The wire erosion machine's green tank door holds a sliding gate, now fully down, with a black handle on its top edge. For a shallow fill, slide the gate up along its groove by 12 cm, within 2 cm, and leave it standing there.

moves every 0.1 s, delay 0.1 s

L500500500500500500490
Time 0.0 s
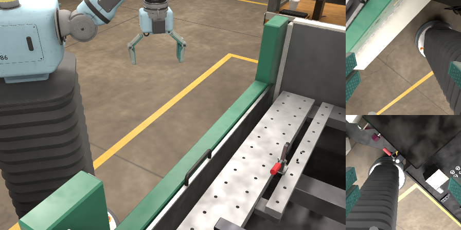C535 R350616375500600500402500479120e338577431 L489605472500600500402500479120e482549532

L502503498500502499500
L505508494500504499480
L511517488499508498500
L518527480499513496489
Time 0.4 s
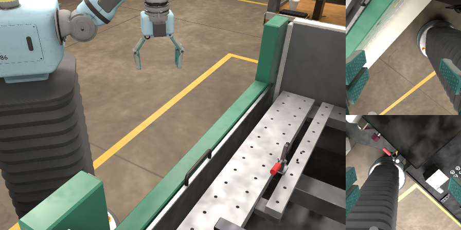C535 R350616375500600500402500479120e338577431 L491607471501600500401501483100e482549531

L522533475499517495500
L523535474498518494487
L524537474498518494500
L523537475498518494488
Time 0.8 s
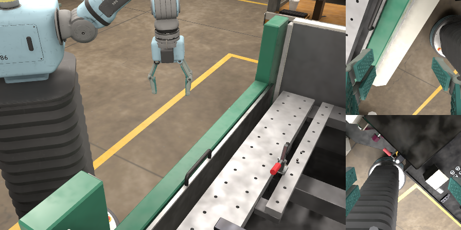C535 R350616375500600500402500479120e338577431 L501622460507600499401507509080e485552520

L522537476497519494500
L522538476497519494488
L521539478497518494500
L519539480497518493500
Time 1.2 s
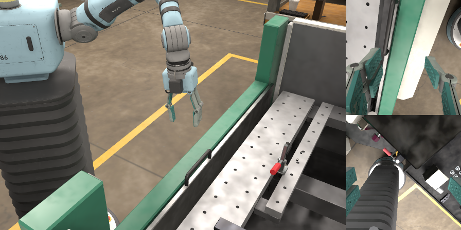C535 R350616375500600500402500479120e338577431 L510639450513599495407514535060e487557507

L515533485497515494500
L509523491497510496500
L504512496498505498500
hold
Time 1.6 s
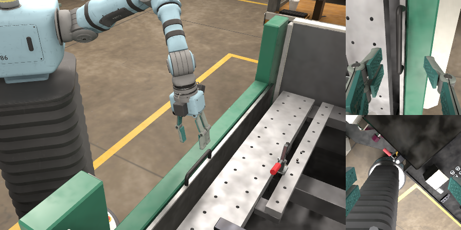C535 R351616375500600500402500479120e338577431 L516652444517598490417519552060e488563498

hold
hold
L500501500499500500484
L503509498
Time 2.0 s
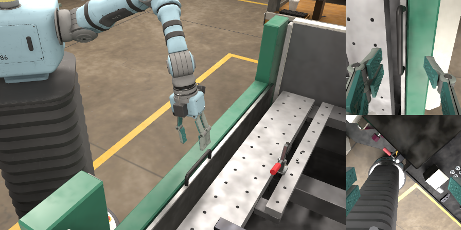C535 R350616375500600500402500479120e338576431 L516653444517598489417521552060e488563498

L506518496500501500474
R500500500 L509526494
L509530494
L507528496
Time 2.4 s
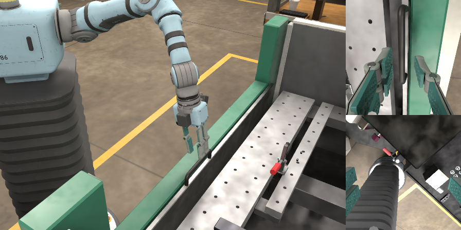C535 R350616375500600500402500479120e338576431 L519662443517598489418520553032e488568493

L505521497
L503514498
L501507499
L500502500
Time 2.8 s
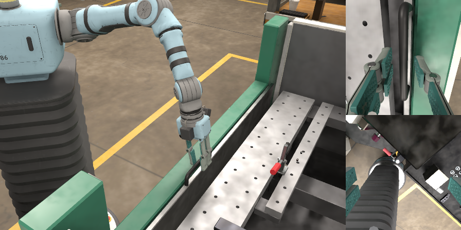C535 R350616375500600500402500479120e338577431 L521670441517598489418520553032e487574487

hold
hold
L500500500500500500468
hold
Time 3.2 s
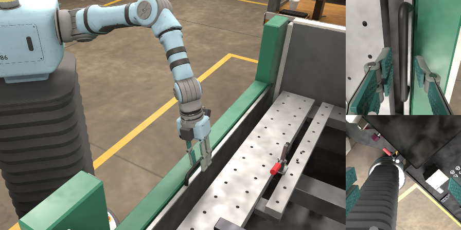C535 R350616375500600500402500479120e338577431 L521670441517598489418521553032e487574487

hold
hold
hold
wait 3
L500494500
